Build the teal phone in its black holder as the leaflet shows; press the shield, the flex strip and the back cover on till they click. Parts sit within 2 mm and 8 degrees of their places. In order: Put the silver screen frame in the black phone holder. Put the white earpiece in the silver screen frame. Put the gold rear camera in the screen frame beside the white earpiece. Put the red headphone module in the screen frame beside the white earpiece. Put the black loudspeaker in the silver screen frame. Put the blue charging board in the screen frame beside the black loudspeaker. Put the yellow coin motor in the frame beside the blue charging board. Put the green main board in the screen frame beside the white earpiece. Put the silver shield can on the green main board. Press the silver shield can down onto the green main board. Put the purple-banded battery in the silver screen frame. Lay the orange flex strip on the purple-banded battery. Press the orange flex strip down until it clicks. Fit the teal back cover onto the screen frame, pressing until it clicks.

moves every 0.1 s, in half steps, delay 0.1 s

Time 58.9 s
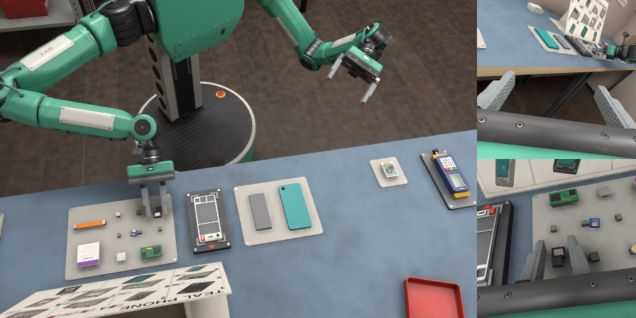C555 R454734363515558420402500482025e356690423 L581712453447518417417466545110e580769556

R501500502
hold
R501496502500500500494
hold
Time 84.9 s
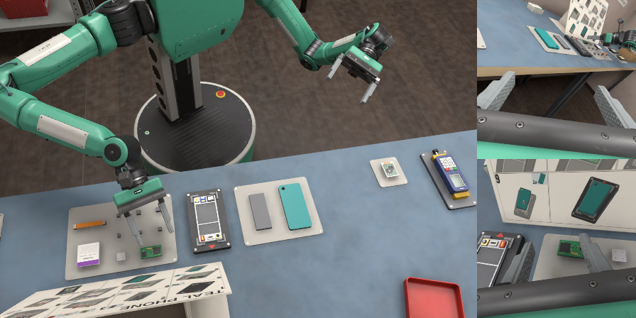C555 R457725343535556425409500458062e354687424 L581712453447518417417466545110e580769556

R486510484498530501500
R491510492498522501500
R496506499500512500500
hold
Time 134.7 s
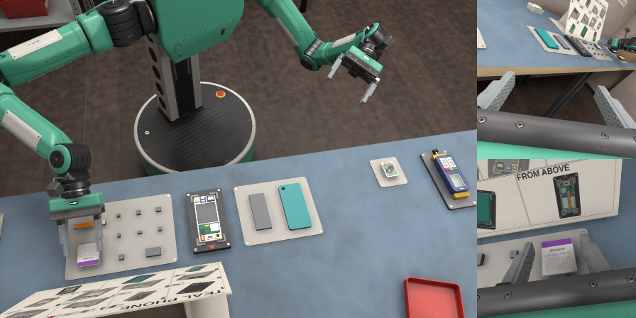C555 R417728336516555418402500481062e337694441 L581712453447518417417466545110e580769556

hold
hold
R501508504
R502518506
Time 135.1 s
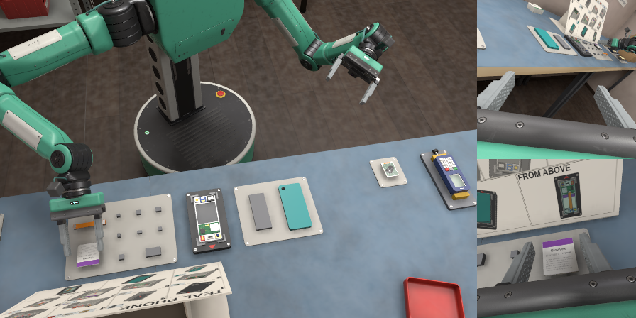C555 R417727336516555418402500481062e338694441 L581712453447518417417466545110e580769556

R501518504
R501512502500500500494
R501508502
hold
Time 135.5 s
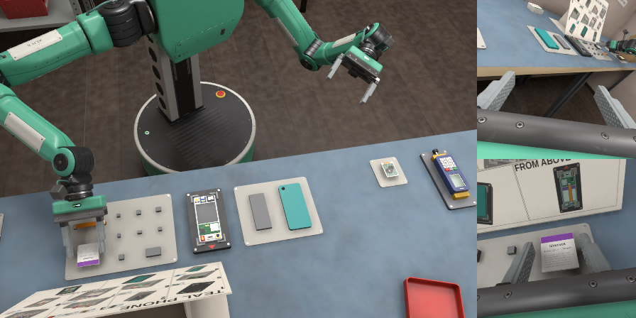C555 R417731337516556418402500481056e338694441 L581712453447518417417466545110e580769556

hold
R501498502498500501494
hold
R501498504500500500494
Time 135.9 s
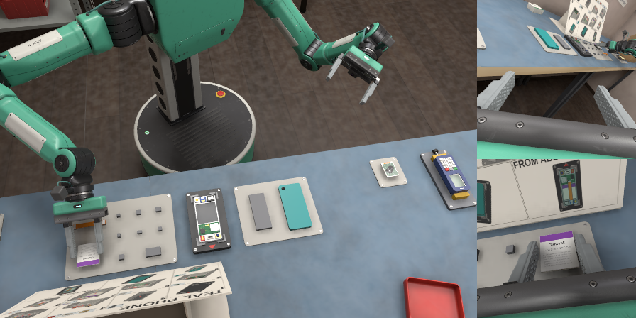C555 R417732337516555418402500481050e338694441 L581712453447518417417466545110e580769556

hold
R499496503500500500494
R499498503
hold
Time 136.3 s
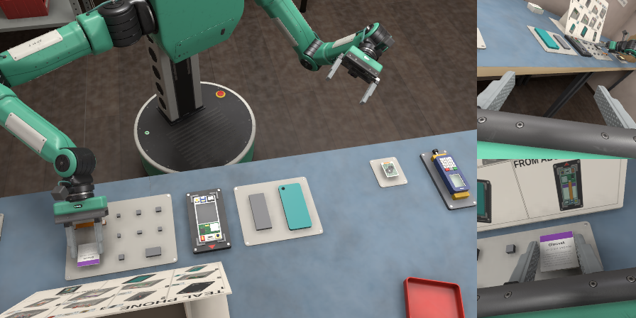C555 R417732337516555418402500481049e338694441 L581712453447518417417466545110e580769556

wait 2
R501500502
R501494502
R503482503
R513468506
R528456514
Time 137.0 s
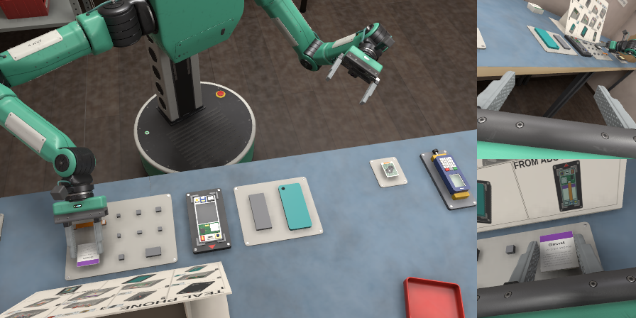C555 R417731337516555418402500481049e338694441 L581712452447518417417466545110e580769556

R549460522
R573476531
R590490536e543480456
R595496538e549476450
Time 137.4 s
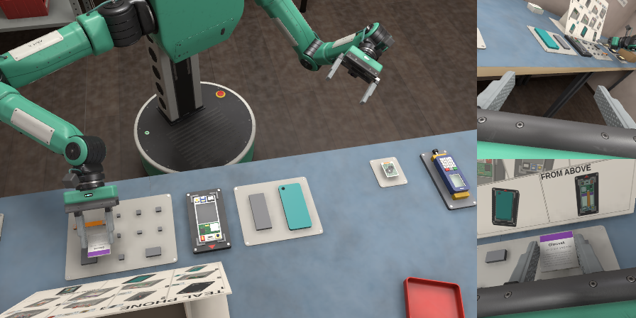C555 R427724341516555418402500481049e341693436 L581712453447518417417466545110e580769556

R593496541e555478448
R593498541e560480446
R595496538e565476447
R595496538
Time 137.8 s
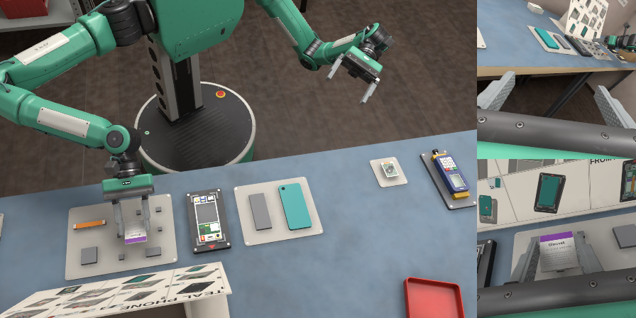C555 R447724349515555418402500482049e352688426 L581712452447518417417466545110e580769556

R595496540
R595498540
R593500541e588478454
R593500539
